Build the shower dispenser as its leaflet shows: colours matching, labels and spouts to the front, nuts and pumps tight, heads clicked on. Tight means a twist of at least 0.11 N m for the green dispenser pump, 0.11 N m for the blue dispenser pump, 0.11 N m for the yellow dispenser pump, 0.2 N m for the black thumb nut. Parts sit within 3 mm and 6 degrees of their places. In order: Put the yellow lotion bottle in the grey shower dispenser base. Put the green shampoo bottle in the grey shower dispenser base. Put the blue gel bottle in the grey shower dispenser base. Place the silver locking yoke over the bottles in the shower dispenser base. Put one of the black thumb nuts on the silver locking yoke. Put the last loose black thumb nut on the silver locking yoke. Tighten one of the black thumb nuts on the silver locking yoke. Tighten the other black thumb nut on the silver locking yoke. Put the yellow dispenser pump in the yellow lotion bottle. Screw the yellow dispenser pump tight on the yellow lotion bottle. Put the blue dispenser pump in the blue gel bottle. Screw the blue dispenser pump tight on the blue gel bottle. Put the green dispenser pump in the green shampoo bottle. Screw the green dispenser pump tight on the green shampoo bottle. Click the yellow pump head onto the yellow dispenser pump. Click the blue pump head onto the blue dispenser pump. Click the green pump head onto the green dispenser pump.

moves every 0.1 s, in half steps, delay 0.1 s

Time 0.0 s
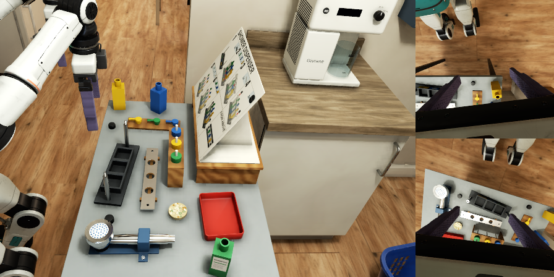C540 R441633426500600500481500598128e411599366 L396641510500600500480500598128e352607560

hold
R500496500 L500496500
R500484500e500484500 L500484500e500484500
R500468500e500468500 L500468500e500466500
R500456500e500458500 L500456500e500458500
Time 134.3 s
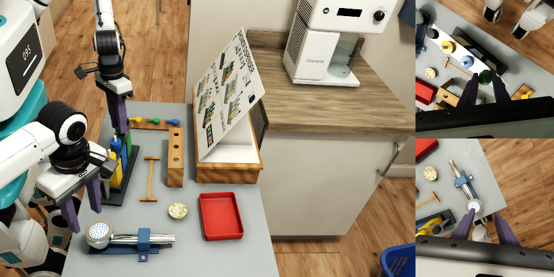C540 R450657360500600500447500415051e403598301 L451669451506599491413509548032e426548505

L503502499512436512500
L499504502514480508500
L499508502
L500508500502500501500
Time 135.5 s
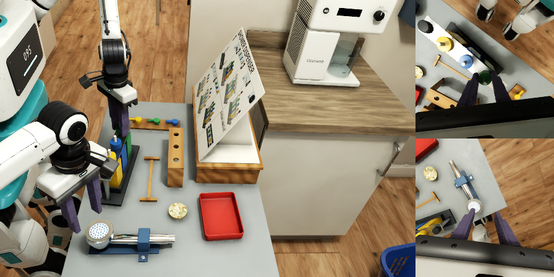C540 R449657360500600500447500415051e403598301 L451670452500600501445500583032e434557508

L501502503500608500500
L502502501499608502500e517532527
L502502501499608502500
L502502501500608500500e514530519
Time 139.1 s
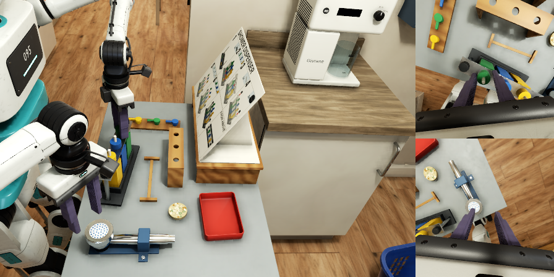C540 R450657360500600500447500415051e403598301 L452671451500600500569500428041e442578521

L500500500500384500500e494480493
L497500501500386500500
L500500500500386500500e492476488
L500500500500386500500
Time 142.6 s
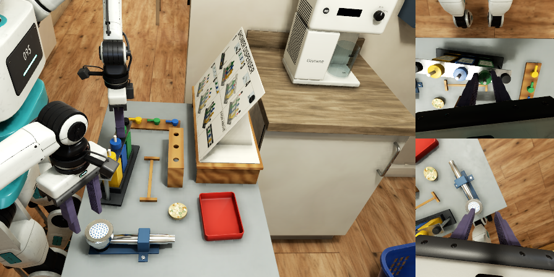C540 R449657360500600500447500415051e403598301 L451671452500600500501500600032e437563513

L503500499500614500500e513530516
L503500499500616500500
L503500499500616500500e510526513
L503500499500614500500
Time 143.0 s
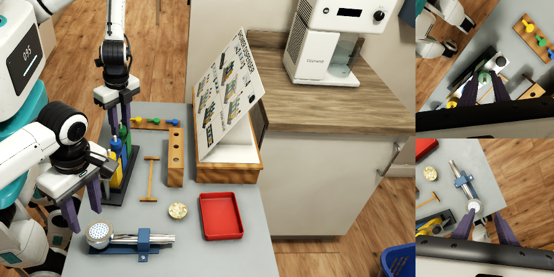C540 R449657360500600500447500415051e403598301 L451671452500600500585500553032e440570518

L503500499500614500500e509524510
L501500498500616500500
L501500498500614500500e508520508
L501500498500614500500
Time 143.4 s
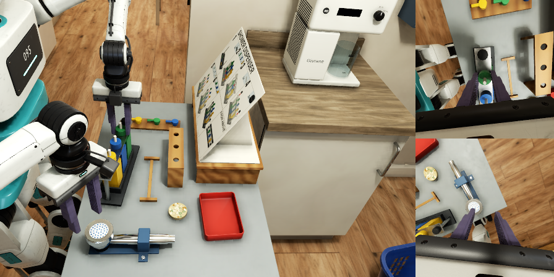C540 R450657360500600500447500415051e403598301 L451671452500600500598501479032e442576520

L501500498500616500500e505516504
L501500498500616500500
L500500500500614500500
L500500500498614499500e502516510
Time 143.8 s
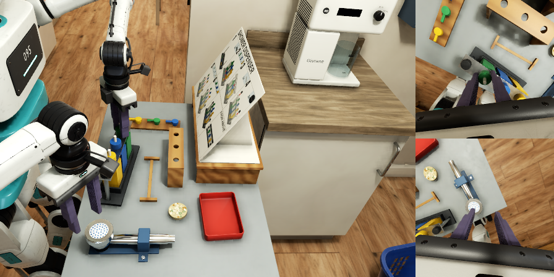C540 R450657360500600500447500415051e403598301 L451672452500600501545501411032e443581522

L500500500500616500500
L500500500500616500500e503514503
L500500500500614500500
L500500500500614500500e503516503
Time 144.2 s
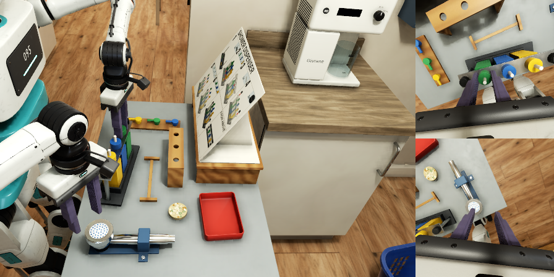C540 R449657360500600500447500415051e403598301 L451672452500600500460500409032e443584523

L500500500500608500514
L502500501500566500509
L502500501500522500500
hold
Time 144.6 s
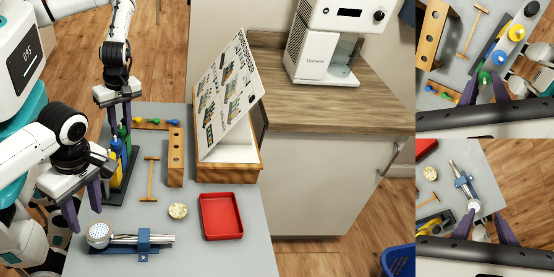C540 R450657360500600500447500415051e403598301 L452672452500600500419500441037e444587524

hold
hold
L498500499500492500500
L498500499500452500500e499488493
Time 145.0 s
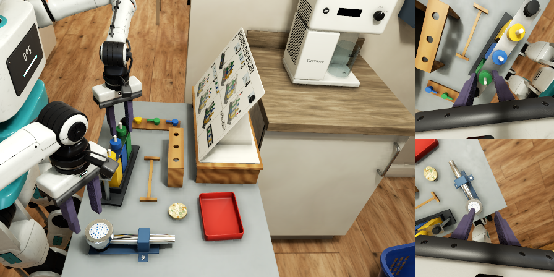C540 R450657360500600500447500415051e403598301 L452672452500600500421500439041e444586524

L500500500500412500500
L500500500500394500500e497484497
L499500502500390500500
L500500500500390500500e496484494
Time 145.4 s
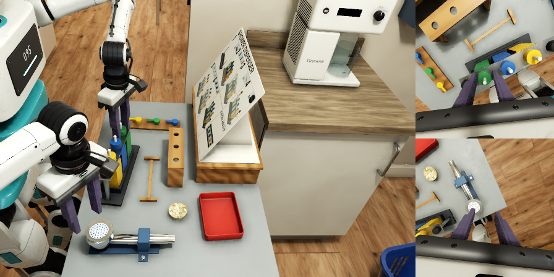C540 R450657360500600500447500415051e403598301 L452672452500600500484500401041e443583523

L500500500500390500500
L500500500501390498500
L498500499502398501484e498480490
L500500500500438500500
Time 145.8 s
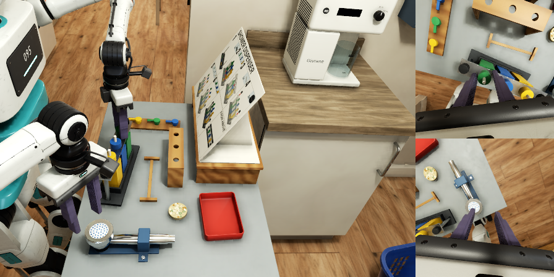C540 R450657360500600500447500415051e403598301 L451672452500600500566500425040e443579522

L502500501500480500500
hold
L500500500500508500500
L500500500500546500500
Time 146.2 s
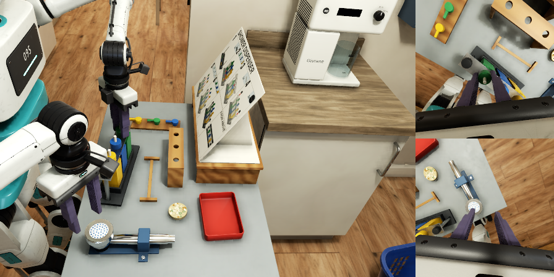C540 R450657360500600500447500415051e403598301 L451672452500600500567500426032e442579522

L500500500500588500490
L500500500500606500500e503514503
L500500500500608500500
L500500500500608500500e504514502
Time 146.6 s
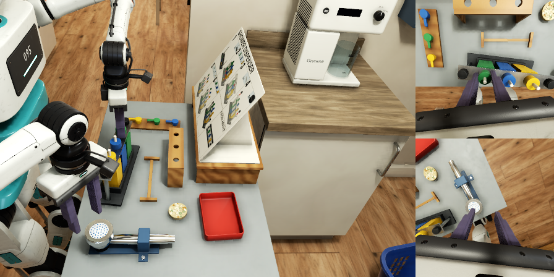C540 R449657360500600500447500415051e403598301 L451672452500600500499500400032e443583523

L502500501500604500500
L502500501500582500500
L502500501500554500500e501504498
L502500501501528498500
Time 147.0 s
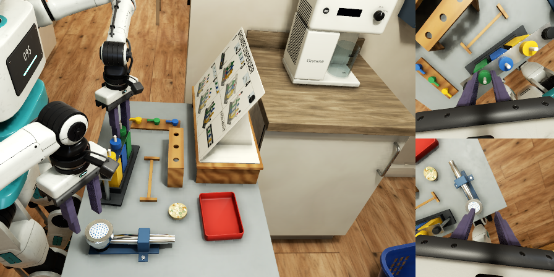C540 R449657360500600500447500415051e403598301 L451672452499600500441500419032e444585524

L502500501501510498500
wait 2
L502500501501502498514
L502500501501502498509
hold
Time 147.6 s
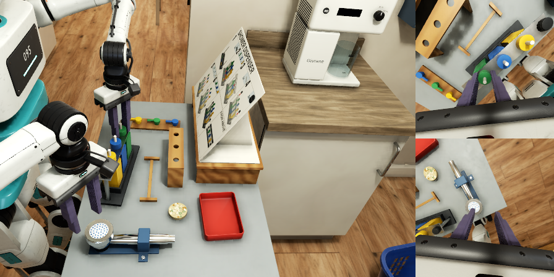C540 R449657360500600500447500415051e403598301 L451672452499600500438500422032e444585524

hold
hold
hold
L498482499
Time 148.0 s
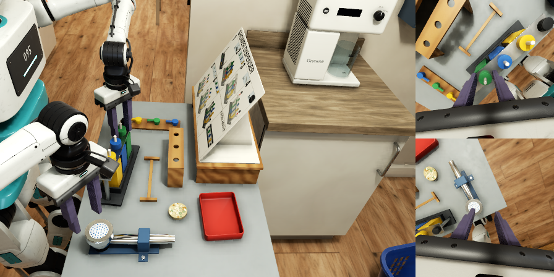C540 R450657360500600500447500415051e403598301 L452672452500600500437500422041e444585524

L498446499
L501430509500496500500
L504440528500492500500
L506470552502486501500e472484547
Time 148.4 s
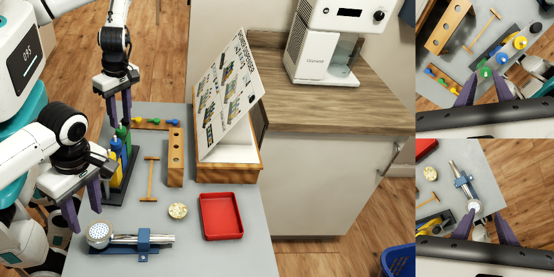C540 R449657360500600500447500415051e403598301 L452659454501600500440500420041e440580528

L510508580501478503500e465502568
L510536600499468502503e456522584
L512548607500458500500e449532585
L512552607500452500500e446538577
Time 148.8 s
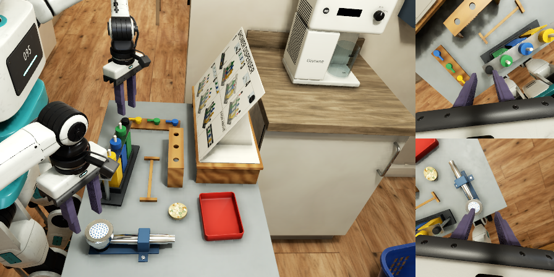C540 R449657361500600500447500415051e403598301 L454666478500600500465500406041e430583545

L512554605502452501500e445536570
L513562599503456499500e447536558
L510574584501464498500e455538544
L508576560500474500500
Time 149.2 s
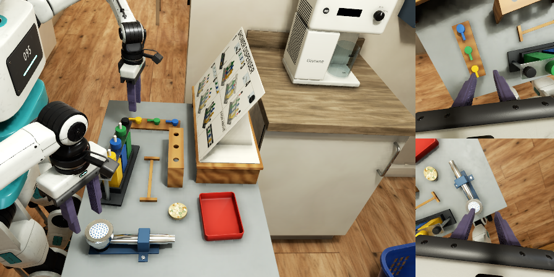C540 R449657360500600500447500415051e403598301 L456681498500600499495499400044e418592559

L504570532502484501500
L501550513503492499500
L500520504
hold
